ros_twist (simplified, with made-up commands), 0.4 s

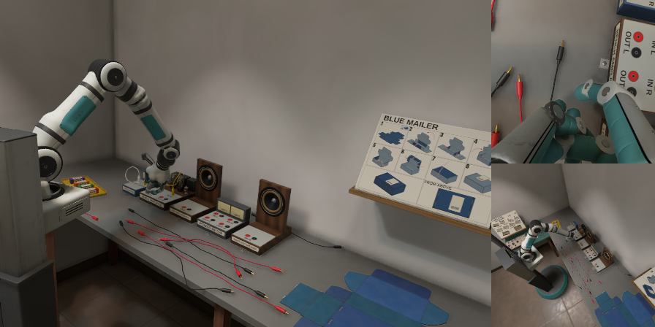R 579 -72 138, 16 48 -86, 51 -79 -35, 27, tips 0 23 110, 16 -5 147, -16 -18 81, -9 13 147, -16 -5 147. Base. Camera -771 -934 787, 91 29 -30, 33 -94 9

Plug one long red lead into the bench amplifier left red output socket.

twist: {linear: {x: -0.101, y: -0.017, z: 0.006}, angular: {x: 0.28, y: 0.46, z: -0.46}}
gripper: {position: 0.028}
thumb: {thumb_x: 0.000, thumb_y: 0.000, thumb_z: 0.000}
index: {index_x: 0.000, index_y: 0.000, index_z: 0.000}
middle: {middle_x: 0.000, middle_y: 0.000, middle_z: 0.000}
ring: {ring_x: 0.000, ring_y: 0.000, ring_z: 0.000}
little: {little_x: 0.000, little_y: 0.000, little_z: 0.000}
cmd_vel: {linear: {x: 0.000, y: 0.000}, angular: {z: 0.000}}
